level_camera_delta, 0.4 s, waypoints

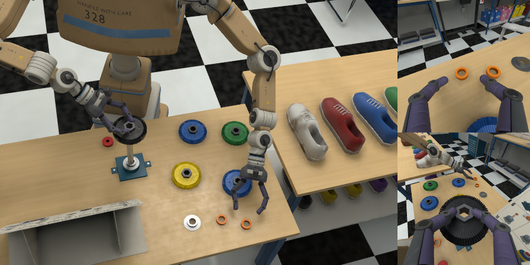R -127 1123 827, 79 59 -20, -25 0 -97, 28, tips 0 -21 146, 0 23 146. L 281 1336 660, -13 56 -82, -99 0 16, 62, tips 0 40 146, 0 -39 146. Base. Camera 1381, 7 81 58, 100 -9 0

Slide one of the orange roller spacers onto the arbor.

R500500500500500500485t500512496i500484495 L506505495501497499501t500501500i500500500
